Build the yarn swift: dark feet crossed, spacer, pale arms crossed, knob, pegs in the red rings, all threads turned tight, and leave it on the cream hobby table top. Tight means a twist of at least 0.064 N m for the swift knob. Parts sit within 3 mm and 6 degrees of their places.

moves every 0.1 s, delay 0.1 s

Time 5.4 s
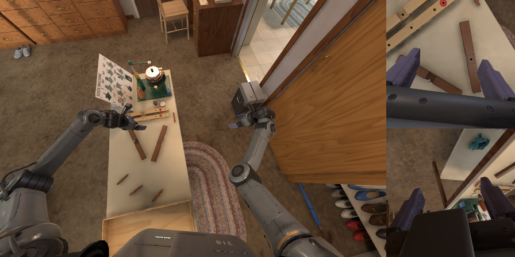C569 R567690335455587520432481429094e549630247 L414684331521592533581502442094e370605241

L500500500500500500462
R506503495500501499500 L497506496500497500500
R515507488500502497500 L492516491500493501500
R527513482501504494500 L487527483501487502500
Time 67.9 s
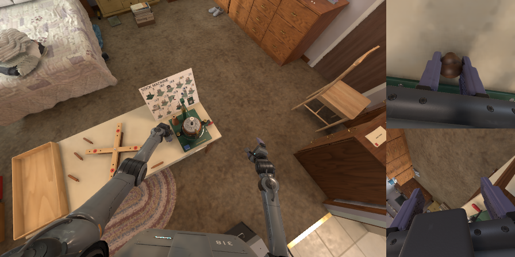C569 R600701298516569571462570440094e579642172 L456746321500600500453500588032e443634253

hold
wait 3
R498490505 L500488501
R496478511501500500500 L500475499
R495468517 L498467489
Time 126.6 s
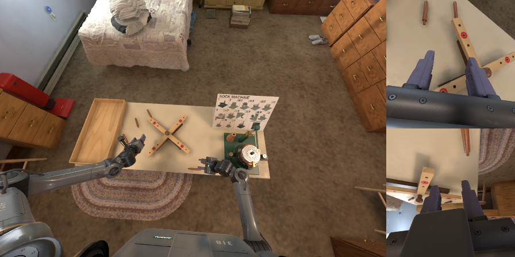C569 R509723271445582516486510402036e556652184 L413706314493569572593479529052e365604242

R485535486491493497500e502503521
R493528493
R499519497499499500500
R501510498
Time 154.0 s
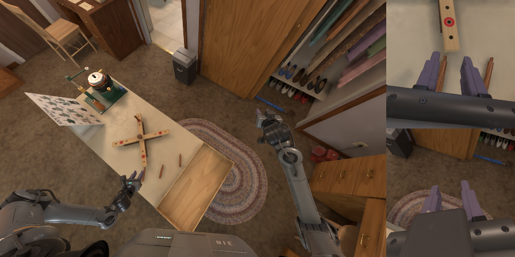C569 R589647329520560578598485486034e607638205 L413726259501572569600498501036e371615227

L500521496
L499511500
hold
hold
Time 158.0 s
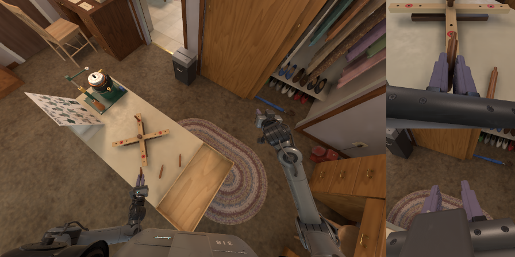C569 R589647329520560578598485486034e607638205 L417724255478542588598512518014e391636196

L498486526515485473500e511503482
L497491521513487470500e509501481
L496493519512488469500e509499480
L497495518511489469500e507500486
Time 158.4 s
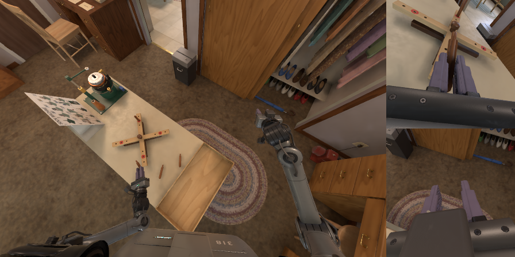C569 R589647330520560578598485486034e607638205 L416718265471532590589475538014e396637188

L497497515511489469500
L497497514510489469500
L497499512509490468500
L497500511509490468500
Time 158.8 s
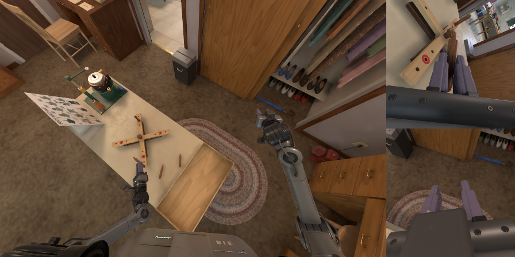C569 R589647330520560578598485486034e607638205 L414716272470530590559431542014e398637184

L497500511509489468500
L498500511509489468500
L498501510508489468500
L497502509507489468500
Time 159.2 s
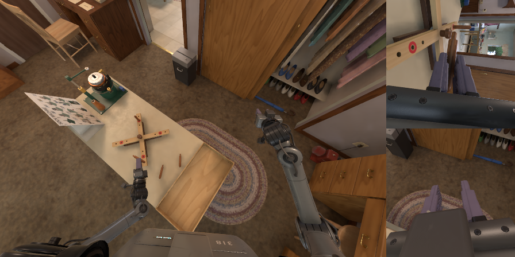C569 R589647330520560578598485486034e607638205 L413716278471532590506407535014e399637183

L497502508507488468500
L497502508507488468500
L498502508506488468500
L497502507505487468500
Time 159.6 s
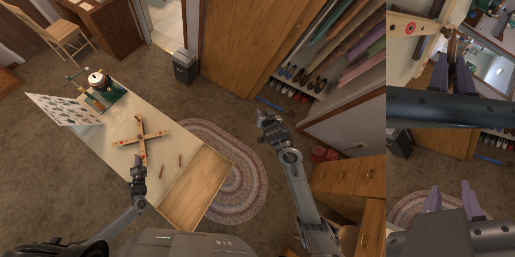C569 R589647330520560578598485486034e607638205 L412717282472536589455413521014e400637181

L497503506504487468500e499498497
L498504506503487468500e498498498
L498504507502486468500e499498496
L498504505499485468500e499497495
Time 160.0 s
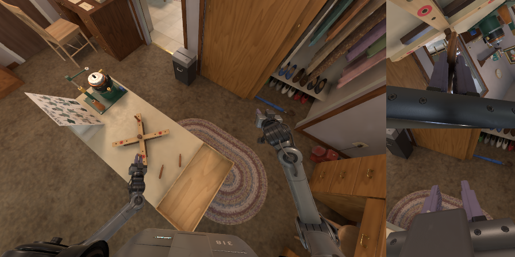C569 R589647330520560578598485486034e607638205 L410718285473544586417444503014e400636179

L498505504496485469500e496495495
L499505502492486471500e493494497
L500506500489487475500e490494498
L500510499491492484500
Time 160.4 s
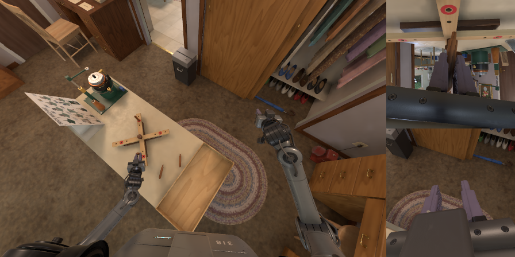C569 R589647330520560578598485486034e607638205 L410720287477557579403482485014e399635177

L501516499496497493500
L501514500
hold
hold
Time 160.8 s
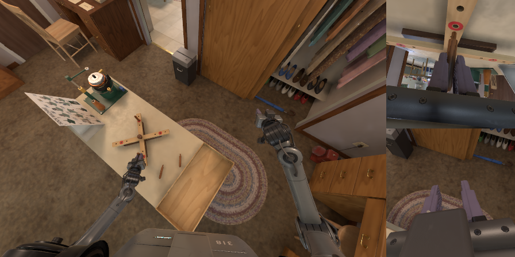C569 R589647330520560578598485486034e607638205 L410726286483568571403500476014e399635178

hold
hold
L501502497
L501504495
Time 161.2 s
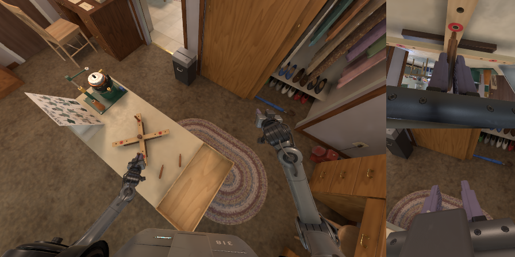C569 R589647330520560578598485486034e607638205 L410726286483568571403500476014e399635179

L501505496
L500503498
L499501501
L499501502
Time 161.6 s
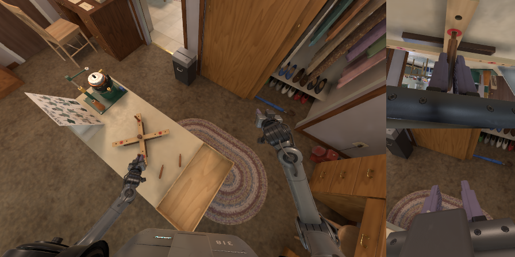C569 R589647330520560578598485486034e607638205 L410727285483568571403500476014e399635178

L500501501
L501501499
hold
L499500501
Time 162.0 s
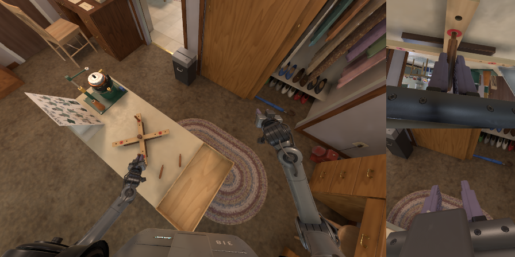C569 R589647330520560578598485486034e607638205 L410728285483568571403500476014e399636178

L500500500
L500500499
L500501499
L500501501
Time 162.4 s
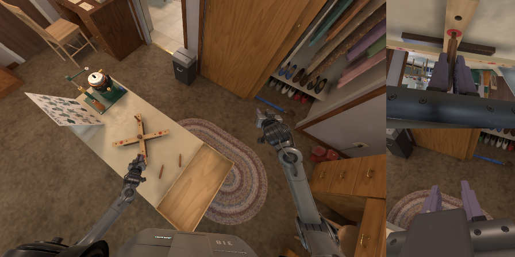C569 R589647330520560578598485486034e607638205 L410728285483568571403500476014e399636178

hold
hold
L500500499
hold
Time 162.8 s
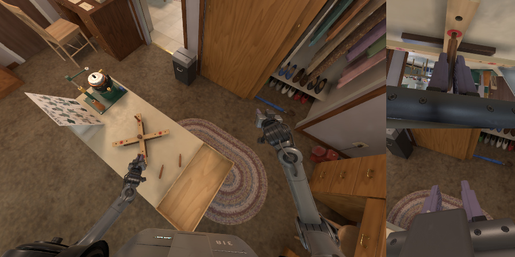C569 R589647330520560578598485486034e607638205 L410728285483568571403500476014e400636179

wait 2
L500500500500500500509
hold
L500501500
L500502500
L500503500500500500509
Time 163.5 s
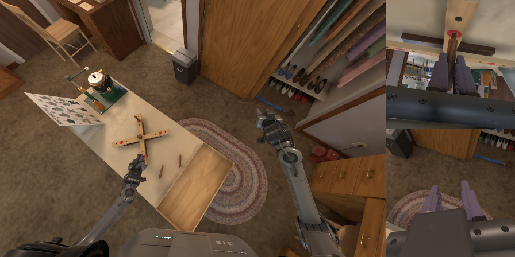C569 R589647330520560578598485486034e607638205 L410728285483568571403500476015e400636179

L500504500500500500509
L500504500
L500505500
L500505500
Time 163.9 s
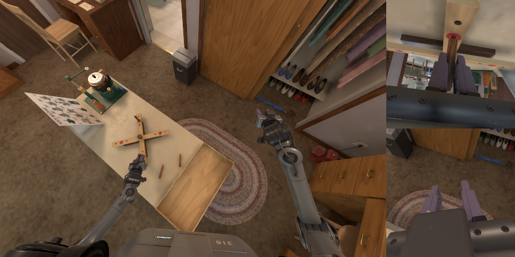C569 R589647330520560578598485486034e607638205 L410730285483568571403500476015e400636179

L500504500499500500509
hold
L500500500500500500500
hold
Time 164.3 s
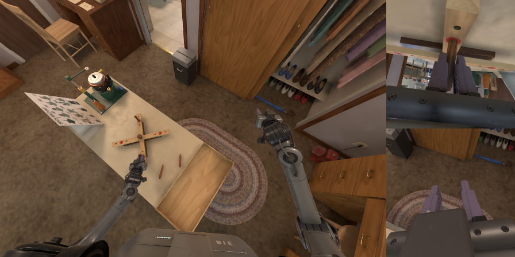C569 R589647330520560578598485486034e607638205 L410731285483569570403500476015e401637180

hold
L500500500500500500519
hold
hold
hold
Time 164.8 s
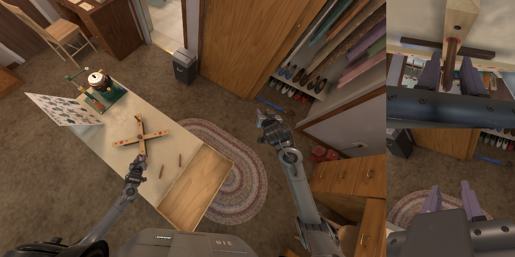C569 R589647330520560578598485486034e607638205 L410731285483569571403500476034e401637180

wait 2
L502490493
L504480486
L509473478499500500500
L516471476497500499500
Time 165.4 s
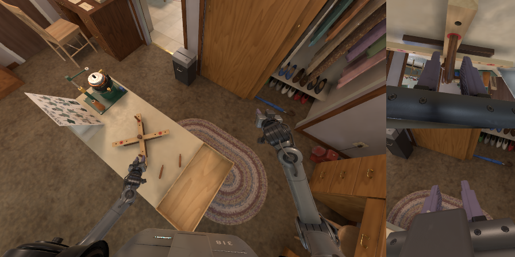C569 R589647330520560578598485486034e607638205 L411727282483569570403500476034e399635176

L531483481492500498500
L544498488488501498500e513507499
L552506495487502497500
L551509498487503497500
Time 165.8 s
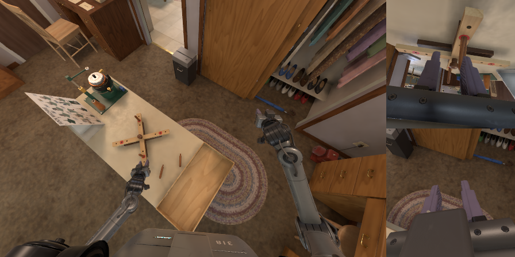C569 R589647330520560578598485486034e607638205 L424720274485577562403500477034e401632170

L551510499487504497500
L551508500488505498500
L551507501488506498500
L551507501488506498500
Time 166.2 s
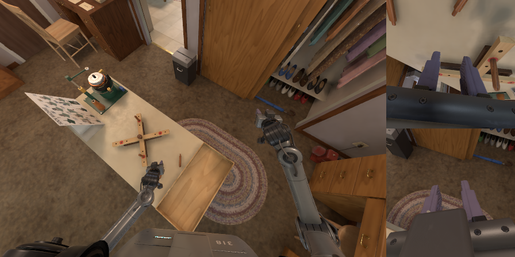C569 R589647330520560578598485486034e607638205 L447724273491588547402499483034e412640176

L550507501489507498500
L549509502489508499500
L541516502491507499500
L531521502493506499500
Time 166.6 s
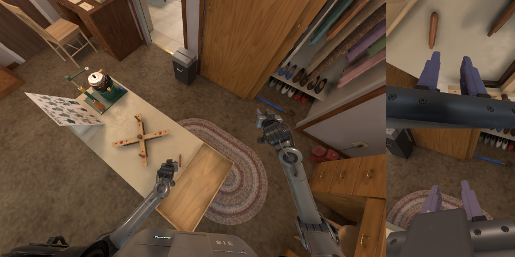C569 R589647330520560578598485486034e607638205 L466727274497594534400500492034e424647186

L516522499
L505518499499501500500
L500510499
hold
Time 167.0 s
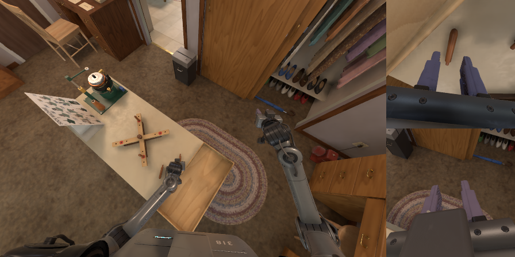C569 R589647330520560578598485486034e607638205 L477736274500597526400500499034e432649191

hold
hold
L499508504
L499517509
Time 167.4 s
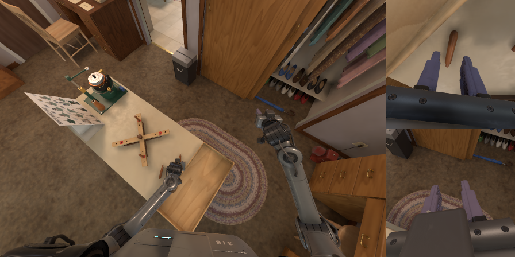C569 R589647330520560578598485486034e607638205 L477737274500597526400500499034e432649191

L499524511
L499527510
L499524506500499500500
L500518502
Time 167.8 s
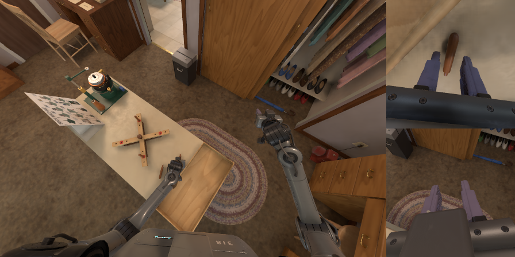C569 R589647330520560578598485486034e607638205 L477748279500597526400500499034e436650196

L500510499
hold
hold
L500500501500500500466
hold
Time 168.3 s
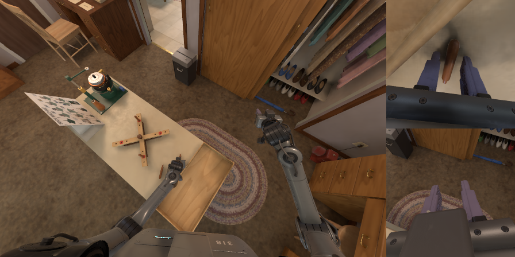C569 R589647330520560578598485486034e607638205 L477752279499597526400500498034e438651199

hold
hold
hold
hold
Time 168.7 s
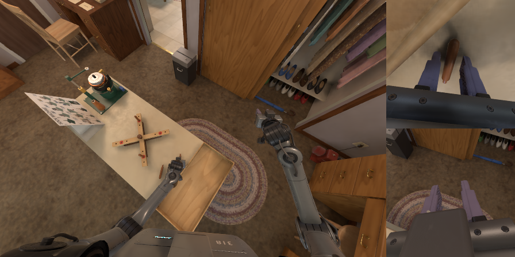C569 R589647330520560578598485486034e607638205 L477752279499597526400500498026e438651199

hold
hold
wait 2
L500486500
L499472499501500501500
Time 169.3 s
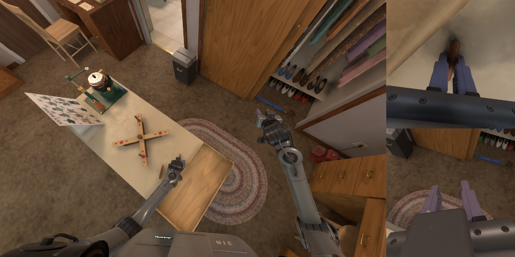C569 R589647330520560578598485486034e607638205 L477751279499597526400500498014e438651199

L496465495508500507500e476498492
L493463490516499513500
L489467488520497517500
L485472493523497520500
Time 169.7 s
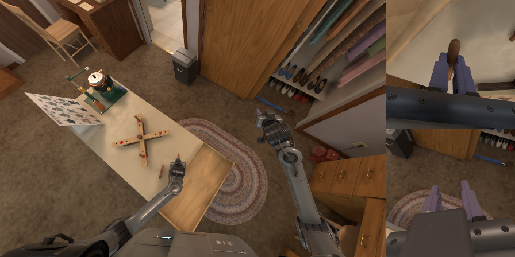C569 R589647330520560578598485486034e607638205 L475737277490592537400491497014e430650196

L480475498525498523500e521502501
L477475500525500526500e533500488
L475474499523502529500e535498483
L471472500521503531500e530497486
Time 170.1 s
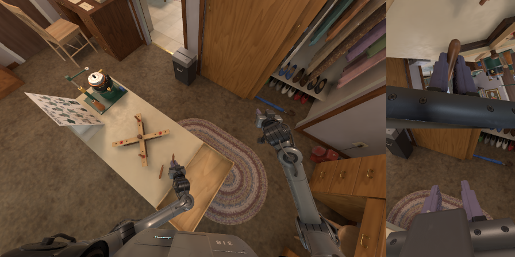C569 R589647330520560578598485486034e607638205 L466724275460561568410458485014e436650195

L463471501515505531500e514496486
L456472502506506530500e493496484
L451475504496507528500e477496481
L449479507489508526500e468493478
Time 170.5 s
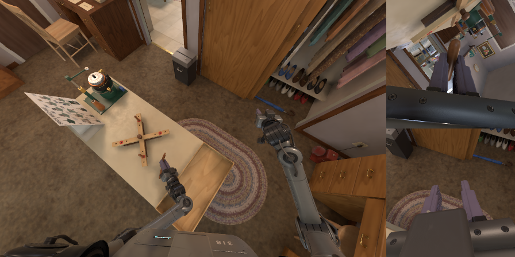C569 R589647330520560578598485486034e607638205 L449712276447528580436425484014e441649188

L449483509485509526500e467491479
L449486511483509528500e470491482
L451489512482509529500e473492487
L453491513481509529500e468493496
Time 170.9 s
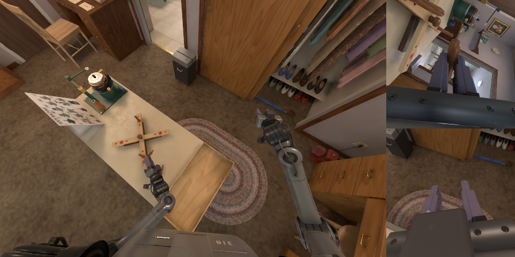C569 R589647330520560578598485486034e607638205 L429706279446526580466406507014e427645179

L454493513481509529500e463493506
L455495514481509528500
L456497515481509528500
L457499516481509529500
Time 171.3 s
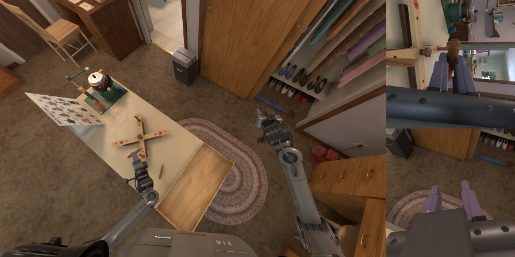C569 R589647330520560578598485486034e607638205 L406702286447526581516409539014e412642181

L456501518481509529500
L456503519481509529500
L456507521481509528500
L456511524482508527500
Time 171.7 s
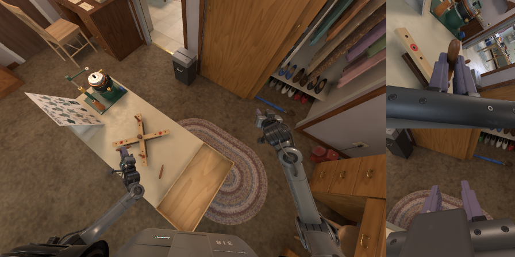C569 R589647330520560578598485486034e607638205 L389703293446525581553436555014e398638188

L457515527483508526500
L460521528484508524500
L468527528485506521500
L478533528488505517500e516511543
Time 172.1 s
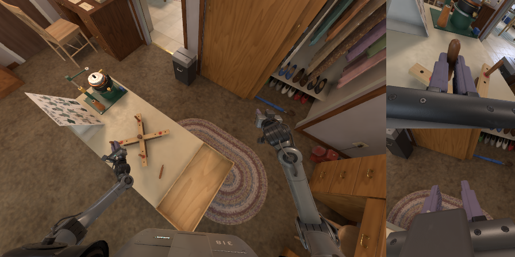C569 R589647330520560578598485486034e607638205 L370710304447525581578478558014e393637201

L489532521492503511500
L495525509
L500518499
hold
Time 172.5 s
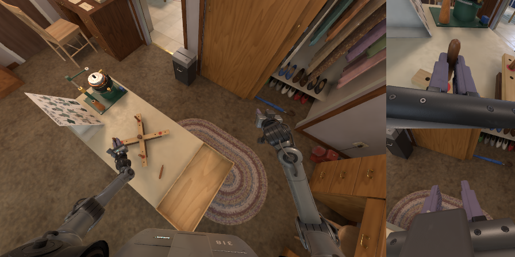C569 R589647330520560578598485486034e607638205 L364723313446525580583500556014e402643217

L500501500
hold
L500500500500501500500
L500501500
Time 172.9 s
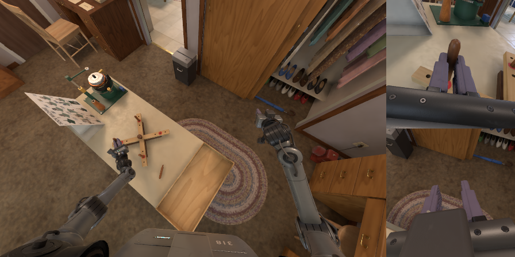C569 R589647330520560578598485486034e607638205 L364724313446526580583499556014e404643218

L499503500500500501500
L499504501
L500503501
L501502500
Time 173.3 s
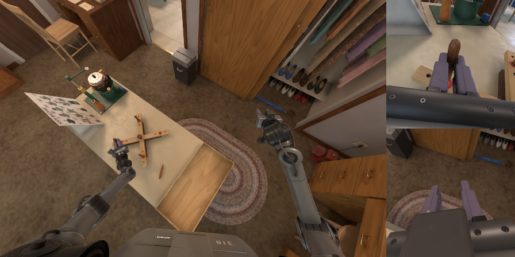C569 R589647330520560578598485486034e607638205 L363725313446525581583500555014e405644219

L502502500
L501501500
L499500500
hold
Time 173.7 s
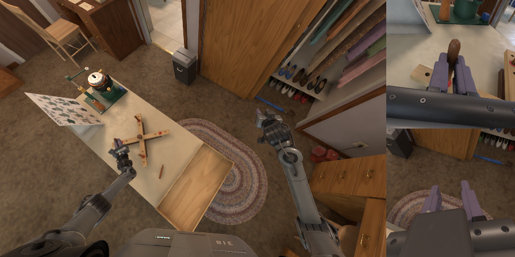C569 R589647330520560578598485486034e607638205 L364726313446525580583500556014e406644220

L501500500
L501501500
hold
L499500500
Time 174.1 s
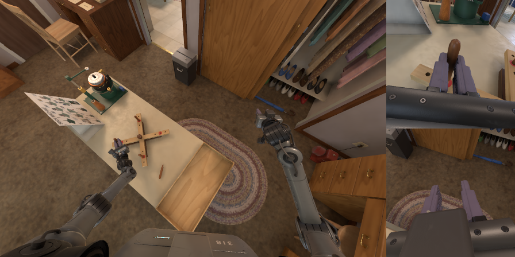C569 R589647330520560578598485486034e607638205 L364726313446525580583500556014e407644220

L500500500
L501501500
hold
L500500500
L499500500
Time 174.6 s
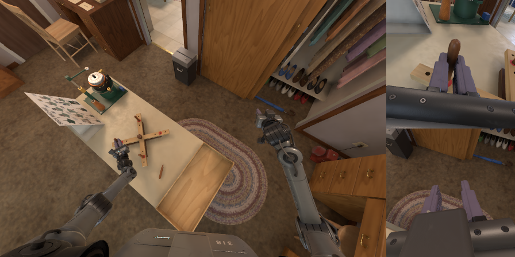C569 R589647330520560578598485486034e607638205 L364727313446525580583500556014e407645221

hold
hold
L500500500500500500509
hold
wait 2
